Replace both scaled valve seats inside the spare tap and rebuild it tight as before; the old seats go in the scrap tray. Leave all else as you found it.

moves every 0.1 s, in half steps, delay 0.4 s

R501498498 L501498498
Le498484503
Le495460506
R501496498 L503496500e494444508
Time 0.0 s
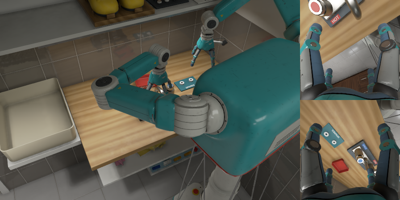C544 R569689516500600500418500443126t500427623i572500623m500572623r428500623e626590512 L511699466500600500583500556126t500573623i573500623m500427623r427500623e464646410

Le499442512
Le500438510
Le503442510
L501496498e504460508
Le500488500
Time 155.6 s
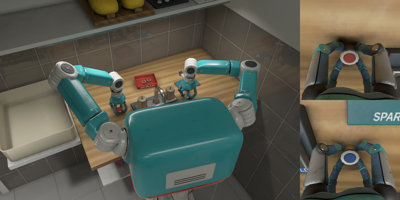C544 R555754517500600500594500467038t500474623i525500624m500525624r475500624e625695498 L459754490500600500533500595037t500525624i526500624m500474624r475500624e413660450

R500492497m500479490 L501490498
R498474499 L504474498r520500491e506482495
R497454498 L508454499
R489428494 L521430499
R479408491 L537412498
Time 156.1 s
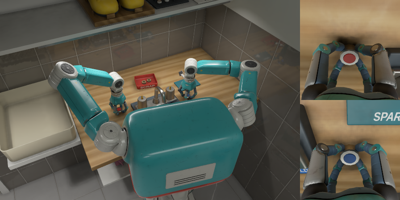C544 R555754516500600500594500467034t500476622i523500623m500523623r476500623e625695498 L459754490500600500533500595034t500523623i524500623m500475623r477500623e413660450

R473400492e474446508 L546404500
R470402490 L550406501
R458416485 L556418500
R442438480 L564434499
R427466477 L577460502
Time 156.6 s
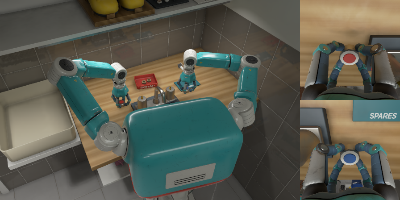C544 R551735515500600500594500467034t500476622i523500623m500523623r476500623e622686500 L466735490500600500533500595034t500523623i524500623m500475623r477500623e416651447

R420486476 L586484503e565484530
R435498480 L570498501
R458502485 L546500500
R479500491 L522500497
hold
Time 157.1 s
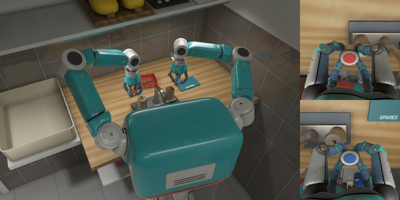C544 R534721510500600500594500467034t500476622i523500623m500523623r476500623e606678503 L485722491500600500532500595034t500523623i524500623m500475623r477500623e429644451

hold
hold
R501510498 L501510498
R501522498 L501522498
R503522500 L501524498
R501516498 L501516498
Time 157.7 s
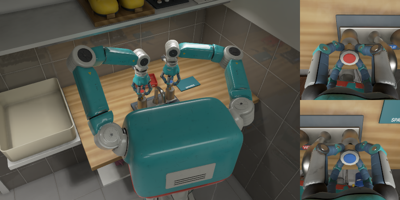C544 R528722509500600500594500467034t500476622i523500623m500523623r476500623e600678503 L491722491500600500532500595034t500523623i524500623m500475623r477500623e434643453

R501508498
L501500498
hold
hold
R501500498t500517492i476499488m499475487r525499488 L500500497t500482491i474499486m501526486r524499487
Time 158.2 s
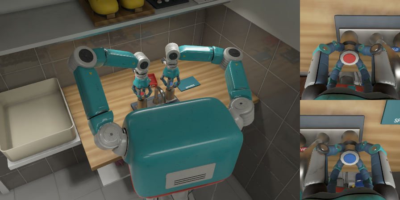C544 R529727509500600500594500467034t500476622i523500623m500523623r476500623e601681504 L491727491500600500532500595034t500523623i524500623m500475623r477500623e434645455

R501504498t500527484i464499475m499463474r536499475 L500504497t500473484i463500475m501538475r536500476
R501510498t500530481i460499470m499459469r540499470 L501510498t500470480i459500469m501541469r540500470
R501514498r540499470 L501514498m501541469
R501516498t500529481i461499470r540499470 L501516498m501541469
R501524498i461499470r540499471 L501522498
R501528498i461499470r539499471 L501526498
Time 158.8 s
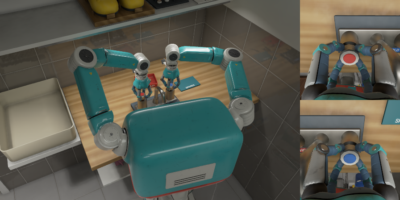C544 R529728509500600500594500467032t500477622i522500622m500523622r477500622e601682504 L491728491500600500532500595032t500522623i523500622m500476622r477500622e434646455

R501532498 L501530498
L501530498
hold
hold
R501516498 L501516498
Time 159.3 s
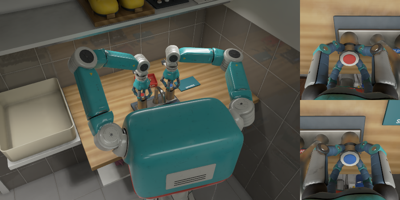C544 R528729509499600501594501467031t500478621i522500622m500523622r477500621e601683504 L491729491500600501532499595032t500521622i523500622m500476622r478500621e434646456

R501504498 L501504498
R501498498 L501498498
R501494498 L501492498
R501494498
R501494498
hold
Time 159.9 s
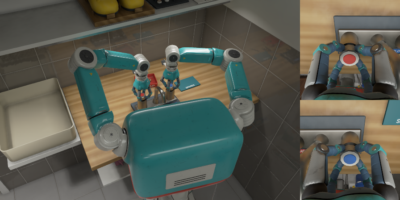C544 R528729509500600500594500467032t500478621i522500622m500523622r477500621e601682504 L491729491500600500533500595032t500522622i523500622m500477622r478500622e434646455

hold
Rt500516492i477500488m500476488r523500488 Lt500484492i477500488m500524488r523500488
R501492498t500499500i499500500m500499500r501500500 L501492498t500501500i499500500m500501500r501500500
Rt500499500i501500500m500501500r499500500 L501490498t500501500i501500500m500499500r499500500
R501488498t500498500i502500500m500502500r498500500 L501488498t500502500i502500500m500498500r498500500
R502474497t500498499i503500499m500502499r498500499 L501474496t500503499i502500499m500498499r498500499
R507458498t500492500i509500500m500509500r493500500 L497458490t500508500i507500500m500493500r492500500
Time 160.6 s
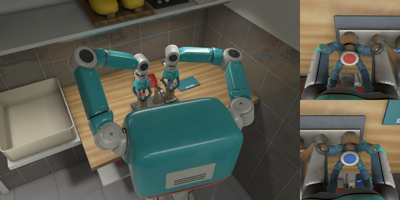C544 R528729509500600500594500467033t500477622i523500622m500523622r476500622e601682504 L491729491500600500532500595033t500522622i523500622m500476622r477500622e434646455

R519442495t500483500i516500500m500516500r484500500 L490442480t500516501i517500500m500485500r484500501
R533432490t500486502i514500501r486500501 L484432468500502500500i514500501r486500501
R543432487t500492501m500509500e538456487 L481432460m500491500e474464455
R547438488r497500500e546444480 L479440456i503500500
R537454491i502500500r499500500 L483454464r498500500
